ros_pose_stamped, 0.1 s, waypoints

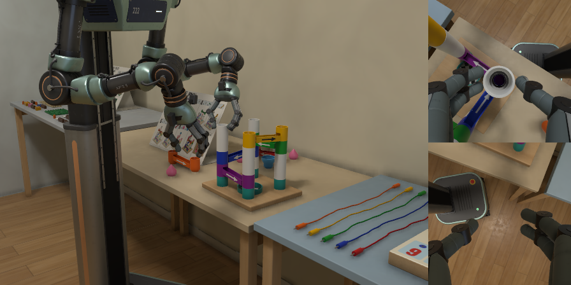R 333 -176 235, 6 35 -94, 99 -12 1, 55, tips 0 -37 146, 12 35 147, -12 36 146. L 319 127 235, 2 -46 -89, -100 0 -2, 42, tips 0 30 145, 12 -28 147, -12 -29 147. Base. Camera 824 -1226 566, -36 90 -26, 93 37 -1
right_pose: {position: {x: 0.3334, y: -0.1760, z: 0.2350}, orientation: {x: -0.736, y: -0.652, z: -0.139, w: 0.114}}
right_gripper: {position: 0.0555}
right_thumb: {thumb_x: 0.0000, thumb_y: -0.0371, thumb_z: 0.1458}
right_index: {index_x: 0.0115, index_y: 0.0354, index_z: 0.1467}
right_middle: {middle_x: -0.0115, middle_y: 0.0357, middle_z: 0.1464}
left_pose: {position: {x: 0.3186, y: 0.1268, z: 0.2351}, orientation: {x: 0.684, y: -0.690, z: 0.174, w: 0.158}}
left_gripper: {position: 0.0415}
left_thumb: {thumb_x: 0.0000, thumb_y: 0.0297, thumb_z: 0.1455}
left_index: {index_x: 0.0115, index_y: -0.0284, index_z: 0.1468}
left_middle: {middle_x: -0.0115, middle_y: -0.0294, middle_z: 0.1468}
base: {forward: 0.0000, left: 0.0000, turn_left: 0.000}

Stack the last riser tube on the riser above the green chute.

right_pose: {position: {x: 0.3340, y: -0.1762, z: 0.2348}, orientation: {x: -0.737, y: -0.651, z: -0.141, w: 0.114}}
right_gripper: {position: 0.0566}
right_thumb: {thumb_x: 0.0000, thumb_y: -0.0378, thumb_z: 0.1458}
right_index: {index_x: 0.0115, index_y: 0.0358, index_z: 0.1468}
right_middle: {middle_x: -0.0115, middle_y: 0.0362, middle_z: 0.1466}
left_pose: {position: {x: 0.3183, y: 0.1260, z: 0.2754}, orientation: {x: 0.684, y: -0.690, z: 0.173, w: 0.158}}
left_gripper: {position: 0.0571}
left_thumb: {thumb_x: 0.0000, thumb_y: 0.0377, thumb_z: 0.1454}
left_index: {index_x: 0.0115, index_y: -0.0366, index_z: 0.1467}
left_middle: {middle_x: -0.0115, middle_y: -0.0367, middle_z: 0.1467}
base: {forward: -0.0003, left: 0.0000, turn_left: 0.001}
